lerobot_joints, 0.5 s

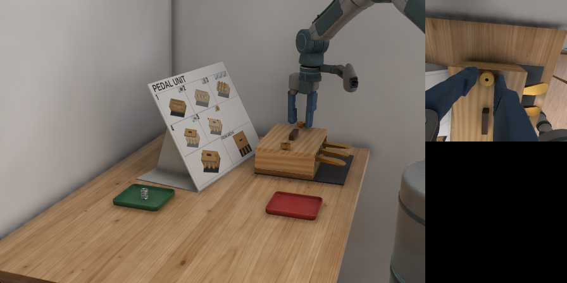R joints -45 56 69 0 54 -126, 525 487 98, 1 0 -100, -16 -99 0, 36. Torso joints 253. Base. Camera -1160 123 561, 89 35 -30, 38 -93 2
{"j1.pos": -44.7, "j2.pos": 56.1, "j3.pos": 69.0, "j4.pos": -0.3, "j5.pos": 54.2, "j6.pos": -126.1, "grip.pos": 40, "t1.pos": 252.9, "forward.pos": 0.0, "left.pos": 0.0, "turn_left.pos": 0.0}

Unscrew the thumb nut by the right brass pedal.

{"j1.pos": -46.1, "j2.pos": 56.2, "j3.pos": 68.9, "j4.pos": -0.1, "j5.pos": 54.8, "j6.pos": -58.9, "grip.pos": 40, "t1.pos": 252.8, "forward.pos": 0.0, "left.pos": 0.0, "turn_left.pos": 0.0}
